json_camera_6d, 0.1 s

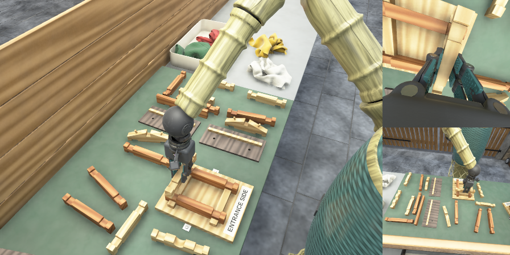R -33 147 957, 1 71 70, -89 -31 32, 23. Base. Camera 880, -1 -71 -70
{"arm": {"position": [-0.033, 0.147, 0.957], "rotation": [-0.447, 0.634, -0.631, -0.895, -0.307, 0.325], "gripper": 0.023}, "base": [0.000, 0.000, 0.000]}

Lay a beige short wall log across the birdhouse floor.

{"arm": {"position": [-0.032, 0.149, 0.959], "rotation": [-0.431, 0.639, -0.637, -0.902, -0.295, 0.314], "gripper": 0.001}, "base": [0.000, 0.000, 0.000]}
